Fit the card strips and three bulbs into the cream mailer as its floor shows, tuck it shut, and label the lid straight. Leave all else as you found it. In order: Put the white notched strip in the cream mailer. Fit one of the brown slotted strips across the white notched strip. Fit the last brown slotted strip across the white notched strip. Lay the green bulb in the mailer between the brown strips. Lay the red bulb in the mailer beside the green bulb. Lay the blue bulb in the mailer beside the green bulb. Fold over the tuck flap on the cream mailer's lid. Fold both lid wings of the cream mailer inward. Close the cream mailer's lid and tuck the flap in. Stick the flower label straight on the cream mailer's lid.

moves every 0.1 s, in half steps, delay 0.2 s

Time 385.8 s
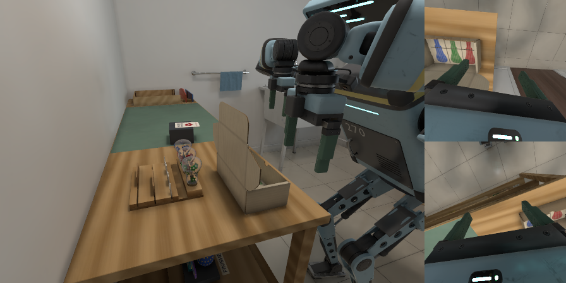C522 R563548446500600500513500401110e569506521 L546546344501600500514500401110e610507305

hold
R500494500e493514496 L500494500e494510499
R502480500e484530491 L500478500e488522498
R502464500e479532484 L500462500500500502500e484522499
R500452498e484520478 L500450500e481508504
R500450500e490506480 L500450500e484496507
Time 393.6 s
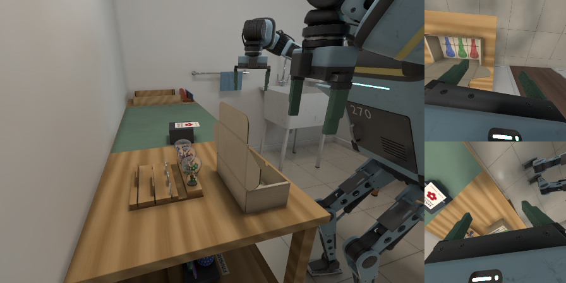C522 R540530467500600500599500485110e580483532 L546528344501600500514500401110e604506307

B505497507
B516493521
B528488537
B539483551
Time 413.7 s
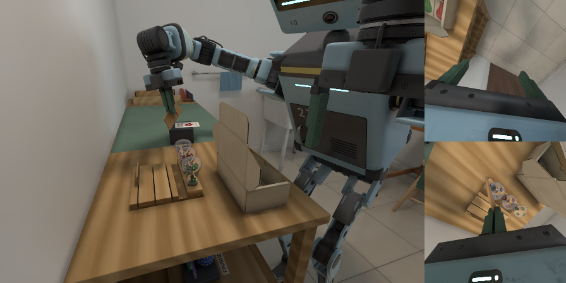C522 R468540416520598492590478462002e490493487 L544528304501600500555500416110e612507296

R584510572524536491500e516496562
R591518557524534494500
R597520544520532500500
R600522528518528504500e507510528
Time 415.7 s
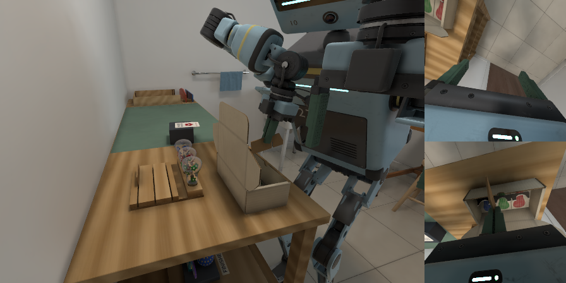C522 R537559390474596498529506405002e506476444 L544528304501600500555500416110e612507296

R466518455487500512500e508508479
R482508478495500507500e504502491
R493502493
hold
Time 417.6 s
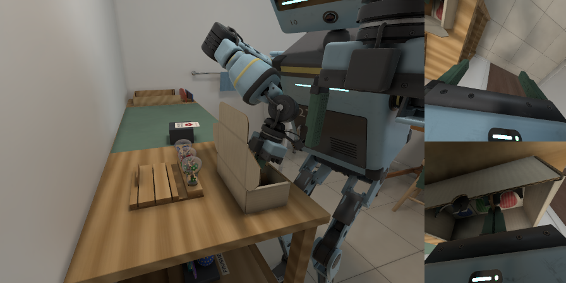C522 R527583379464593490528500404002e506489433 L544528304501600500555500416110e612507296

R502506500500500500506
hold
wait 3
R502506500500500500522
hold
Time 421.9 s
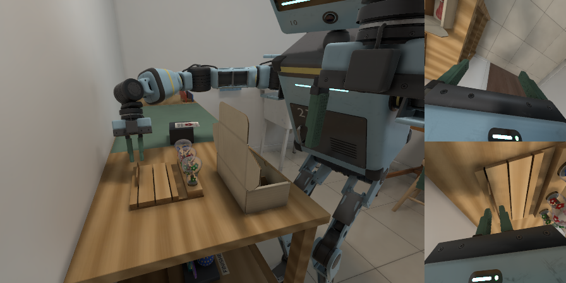C522 R440574395511593464596499528018e487519470 L544528304501600500555500416110e612507296

hold
R500500500
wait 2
R502520492
R504538482
R504544480500498500500
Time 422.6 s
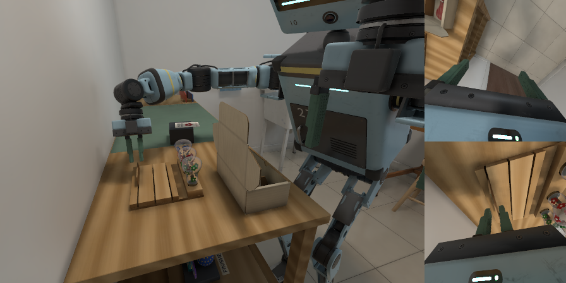C522 R440574395511593464596500528018e487519470 L544528304501600500555500416110e612507296

R503534484
R504522493
Re500496498
hold
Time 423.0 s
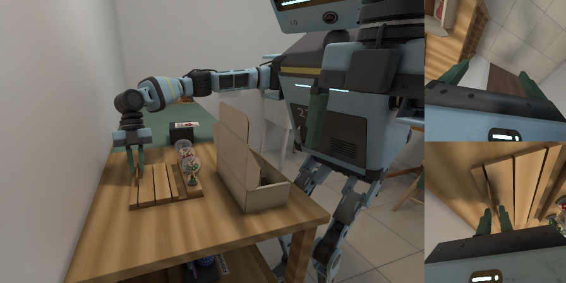C522 R440582391511593464596500528018e487523466 L544529304501600500555500416110e612507296

R500498500500500500497
hold
R500500500500500500497
hold
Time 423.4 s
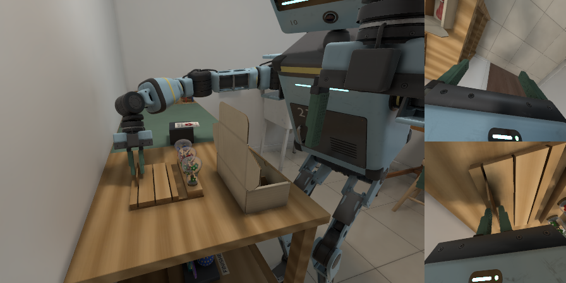C522 R441583391511593464596500528015e487523466 L544528304501600500555500416110e612507296

R500500500500500500497
hold
R500500500500500500497
hold
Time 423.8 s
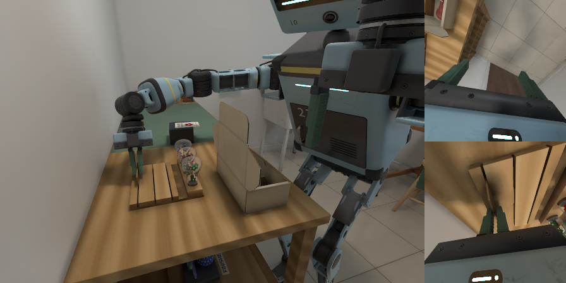C522 R441583391511593464596500528008e487523466 L544528304501600500555500416110e612507296

R500496500500500500497
R500482500
R502464502502502500500
R509450516505508497506
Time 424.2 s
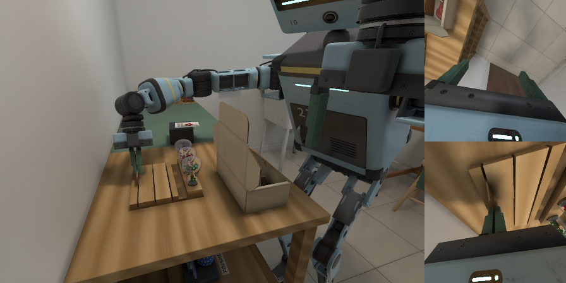C522 R441583391511593464596500528002e487523466 L544528304501600500555500416110e612507296

R520446533510514492500
R529440549515522487500
R537436558517526485500e497450555
R544434564517528485500
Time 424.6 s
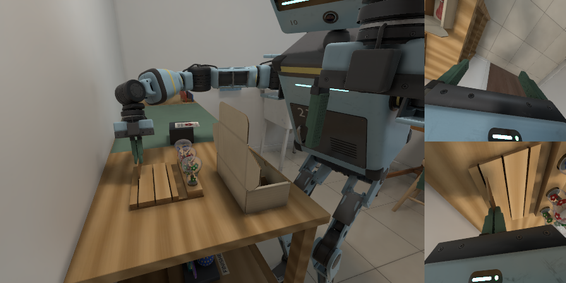C522 R443573395511594467597497523002e486518471 L544528304501600500555500416110e612507296

R548434565519528485500
R552434565521528486500
R557434564521528486500
R563436563521528486500e514462554
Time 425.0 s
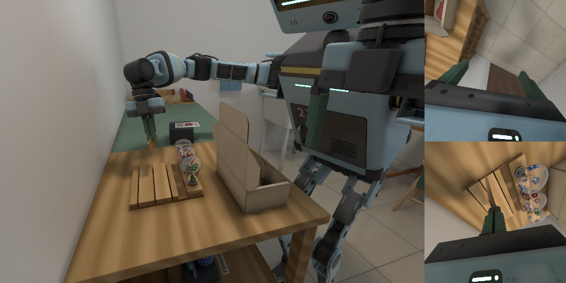C522 R454557409515596478599484498002e487506487 L544528304501600500555500416110e612507296

R568436560521530488500e516462552
R573440555520530490500e517468548
R578444550520530492500e518470544
R585448543519530496500e518474542
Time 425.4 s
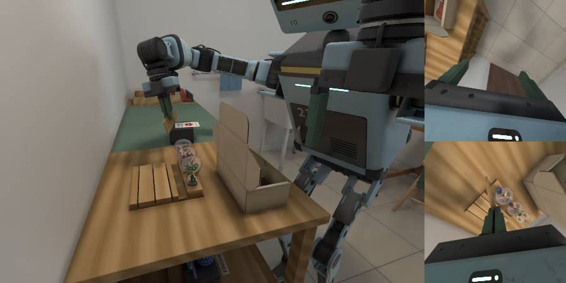C522 R465545421520597487595478477002e489500495 L544528304501600500555500416110e612507296

R591454536516532501500e519470536
R593464527515532505500
R595474515515532507500
R598486501514532511500
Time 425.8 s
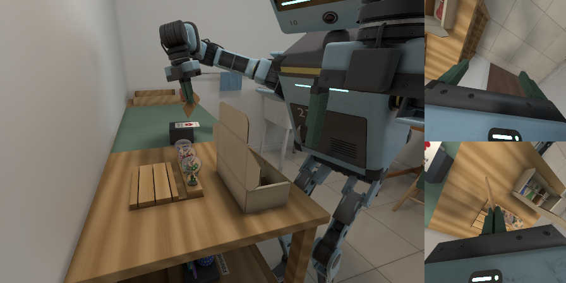C522 R486533431519598496585482450002e494492506 L544528304501600500555500416110e612507296

R596498488511532514500
R592510477509530516500
R586522466505530517500e494478448
R574534454500530518500e487490432
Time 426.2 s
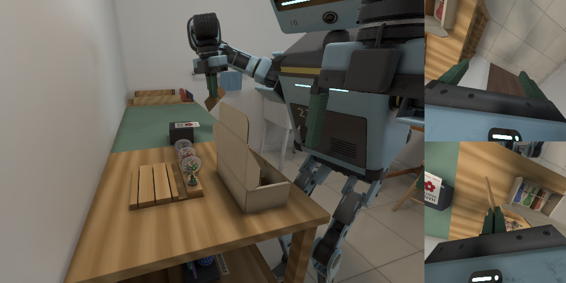C522 R506531431509600503572496430002e496486503 L544528304501600500555500416110e612507296

R561544447494528519500e487496424
R551550441489526522500
R540556434487526524500
R526564430485526524500
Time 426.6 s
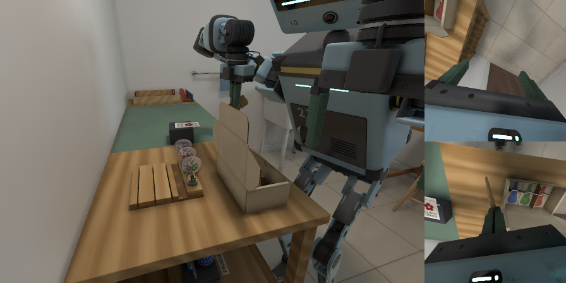C522 R521539421494600502555505417002e494483487 L544528304501600500555500416110e612506296

R512570427485524524500
R500572427483522523500
R491568431484520521500
R488554447487514516500
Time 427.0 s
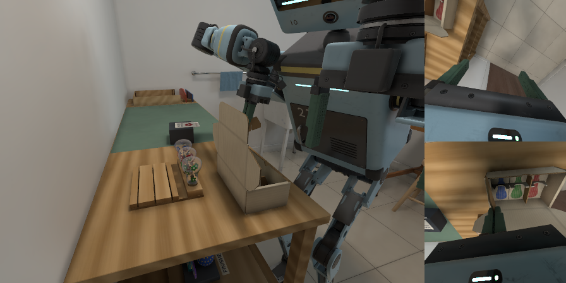C522 R526551408478597496540505408002e494482470 L544528304501600500555500416110e612507296

R491538465490510510500e511508457
R493518482e506502481
hold
R498500500500500502500
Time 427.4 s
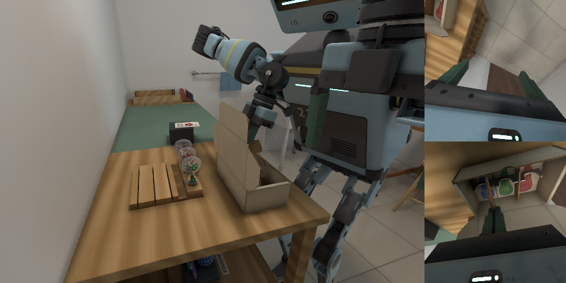C522 R524563396465593490529501404002e496486455 L544529304501600500555500416110e612507296

hold
hold
hold
hold
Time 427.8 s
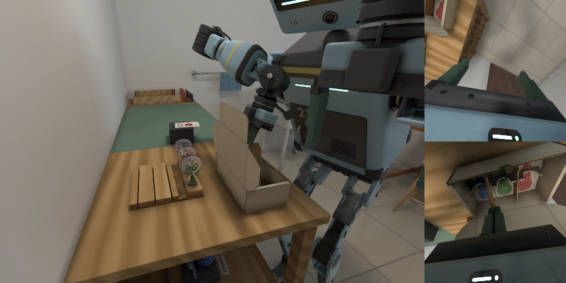C522 R524564395464593489528500404002e496486455 L544528304501600500555500416110e612507296

R494518499
R490536500
R492548500
R496548499
R500546500
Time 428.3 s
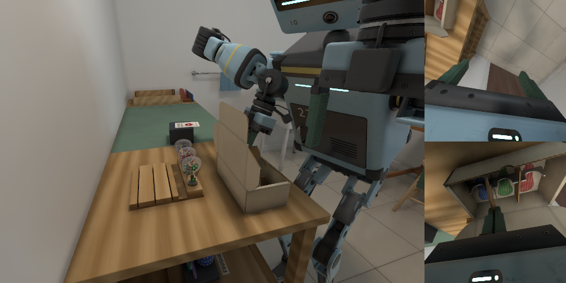C522 R522569395464593490528500404002e495490453 L544528304501600500555500416110e612507296

R500540500
R500536500
R500534500e500516488
R500530500
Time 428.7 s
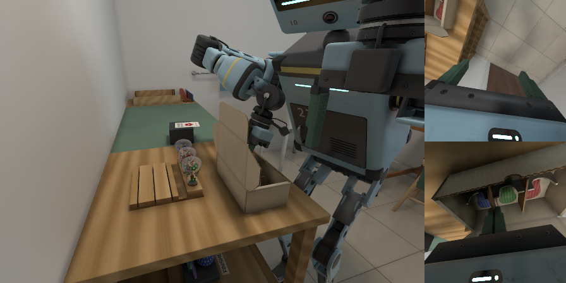C522 R522578395464593490528500404002e494496451 L544528304501600500555500416110e612507296

R502526500
hold
R500504500500500500506
hold
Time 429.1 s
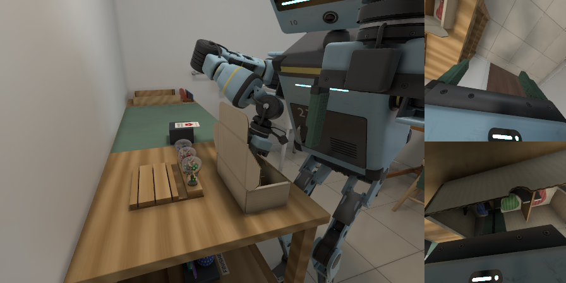C522 R522584395464593490528500404002e494499449 L544528304501600500555500416110e612507296

hold
hold
hold
R500504502500500500522
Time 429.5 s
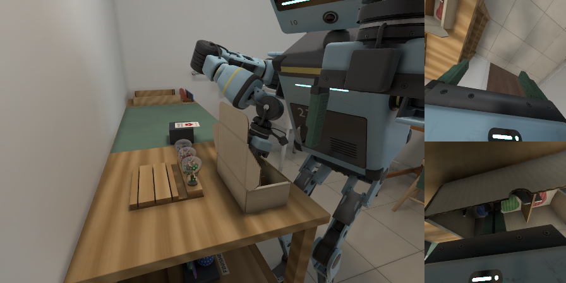C522 R522584395464593490528500404002e494499449 L544528304501600500555500416110e612507296

hold
R500500500
hold
R502486500
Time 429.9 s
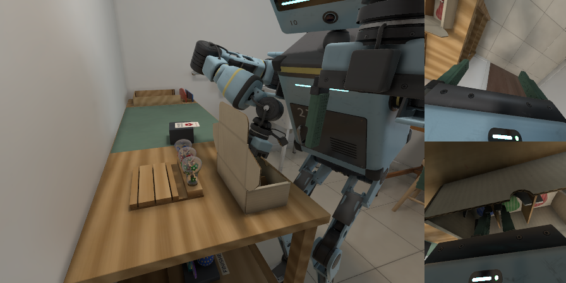C522 R522585395464593489528500404024e494499449 L544529304501600500555500416110e612507295

R506462501
R511434496501500496540
R515410485502500490540e511446518
R518402473505500483540e513448515
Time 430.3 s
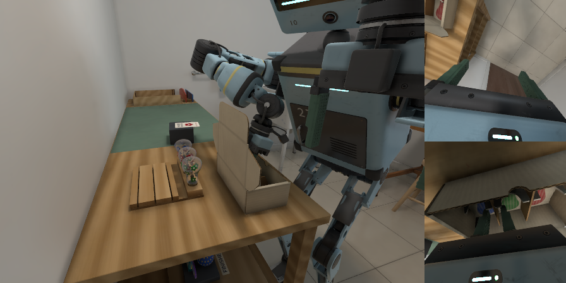C522 R523581395464593489528500404024e494497450 L544528304501600500555500416110e612507296

R520402459509500477534e513460505
R518406451510500471500
R516406448508500469500
R514408450509498467500
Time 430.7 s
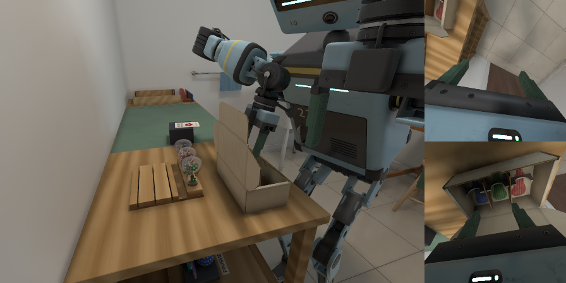C522 R527558388477597494528500404082e497486452 L544528304501600500555500416110e612507296

R510408449509496467500
R504410450507496465500
R499412455505496462500e516496469
R489420465505492464500
